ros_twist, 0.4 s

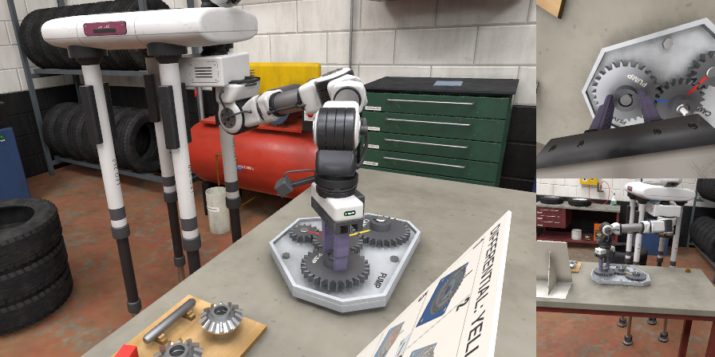R 620 -501 61, 0 0 -100, -54 84 0, 40. Base. Camera 724 -1100 429, -32 88 -34, 94 33 -4

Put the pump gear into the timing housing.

twist: {linear: {x: 0.000, y: 0.000, z: -0.018}, angular: {x: 0.00, y: 0.00, z: 0.00}}
gripper: {position: 0.001}
cmd_vel: {linear: {x: 0.000, y: 0.000}, angular: {z: 0.000}}
